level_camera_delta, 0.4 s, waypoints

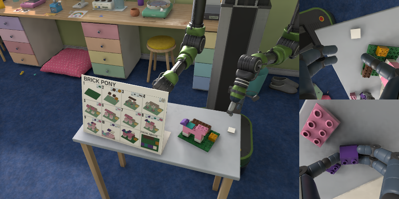R -6 846 887, 0 100 0, 54 0 -84, 27, tips 0 -22 129, 12 22 130, -12 22 131. L 354 745 767, 0 100 1, -61 1 -79, 43, tips 0 31 130, 12 -29 131, -12 -29 131. Base. Camera 848, -3 65 76, 100 5 0

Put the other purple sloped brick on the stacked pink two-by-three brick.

R502484497500500500485t500505498i500496499m500495498 L499499500501499501499t500500500i500500500m500500500 B500500500
